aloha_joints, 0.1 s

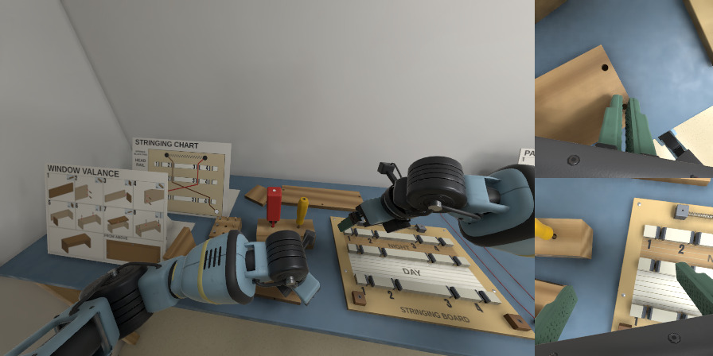R joints 92 68 -67 130 -109 85 52, 449 -290 183, 42 5 -91, 14 -99 0, 110. L joints 76 3 -78 103 -130 91 35, 372 -112 46, 16 -24 -96, -83 -56 0, 6. Torso joints 470. Base. Camera 159 -9 546, 82 -8 -57, -10 -99 0
[1.333, 0.052, -1.362, 1.799, -2.262, 1.595, 0.615, 0.05, 1.609, 1.189, -1.174, 2.266, -1.907, 1.476, 0.907, 1.00, 0.470, 0.000, 0.000, 0.000]

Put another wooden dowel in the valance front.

[1.322, 0.054, -1.376, 1.786, -2.276, 1.578, 0.609, 0.00, 1.609, 1.189, -1.173, 2.264, -1.906, 1.476, 0.905, 1.00, 0.470, 0.000, 0.000, 0.000]
